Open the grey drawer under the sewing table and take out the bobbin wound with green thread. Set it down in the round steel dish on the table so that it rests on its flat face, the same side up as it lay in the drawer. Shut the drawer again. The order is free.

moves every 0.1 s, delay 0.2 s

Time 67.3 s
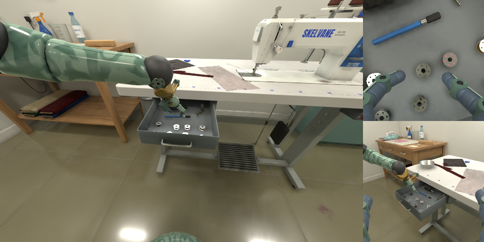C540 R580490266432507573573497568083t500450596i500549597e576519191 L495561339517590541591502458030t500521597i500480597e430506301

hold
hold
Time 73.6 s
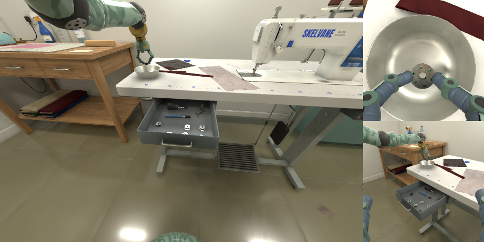C540 R580490266432507573573497568083t500450596i500549597e576519191 L459537403494591541599500514015t500512596i500487596e448493324

L499516500500500500500
L499511499
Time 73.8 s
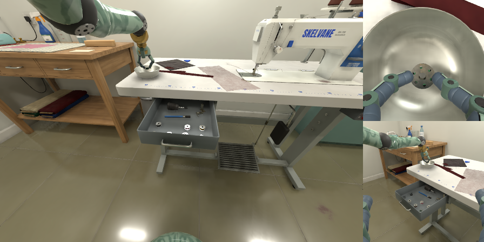C540 R580490266432507573573497568083t500450596i500549597e576519191 L459541404495591540599500514015t500512596i500487596e451495324

L499505498
hold
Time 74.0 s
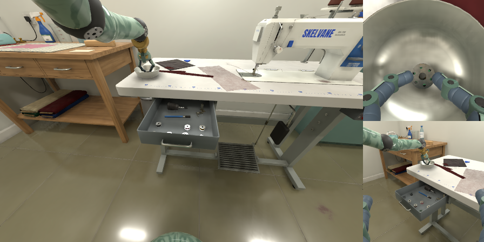C540 R580490266432507573573497568083t500450596i500549597e576519191 L459546405495591540599500513015t500512596i500487596e454497325

L500498498
hold
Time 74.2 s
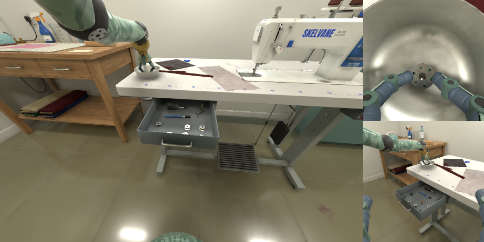C540 R580490266432507573573497568083t500450596i500549597e576519191 L458548404495591540599500513015t500512596i500487596e454497325

Lt500492498i500512496
Lt500497499i500504499
Lt500501500i500499500
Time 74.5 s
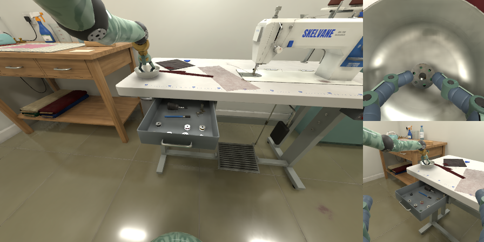C540 R580490266432507573573497568083t500450596i500549597e576519191 L459548404495591540599500513015t500512596i500487596e454497325

Lt500503500i500497500
Lt500505500i500495500
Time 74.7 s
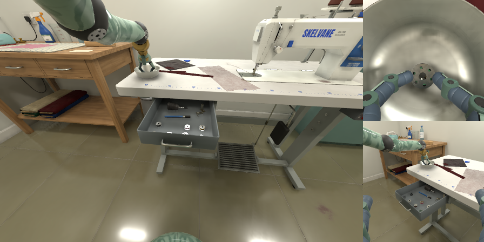C540 R580490266432507573573497568083t500450596i500549597e576519191 L459548404495591540599500513015t500513596i500487596e454497325

Lt500511500i500490500
Lt500509500i500492500
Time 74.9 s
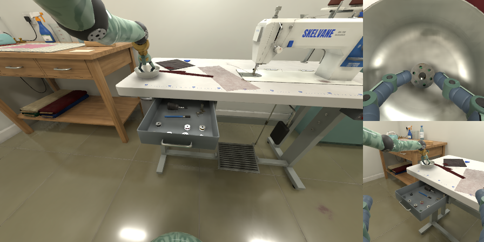C540 R580490266432507573573497568083t500450596i500549597e576519191 L458548404495591540599500513018t500514596i500485597e454497325

Lt500506500i500495500
hold
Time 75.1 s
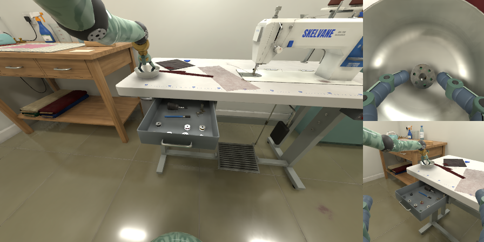C540 R580490266432507573573497568083t500450596i500549597e576519191 L458548404495591540599500513023t500517596i500483597e454497325

hold
hold
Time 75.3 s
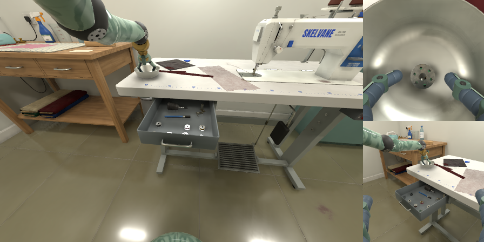C540 R580490266432507573573497568083t500450596i500549597e576519191 L458548404495591540599500513036t500524596i500477597e454497325

hold
L500491498t500502500i500498500
L500482497
L499470492
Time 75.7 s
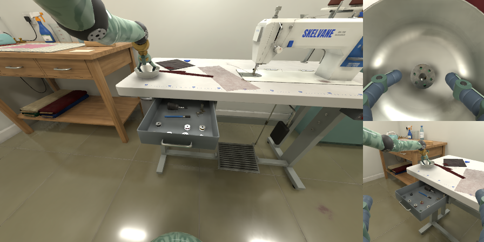C540 R580490266432507573573497568083t500450596i500549597e576519191 L459547404495591540599500513036t500524596i500477597e454497325

L500463487
L503474481502502499500
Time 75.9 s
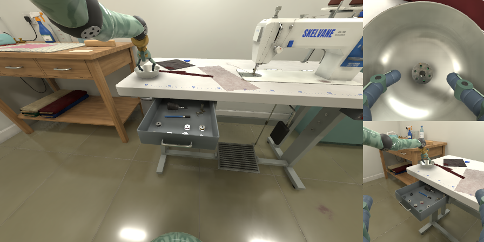C540 R580490266432507573573497568083t500450596i500549597e576519191 L459544404495591540599500513038t500525596i500476597e452496324

L505491476504504498500e471498483
L505500474504505498500e477512479
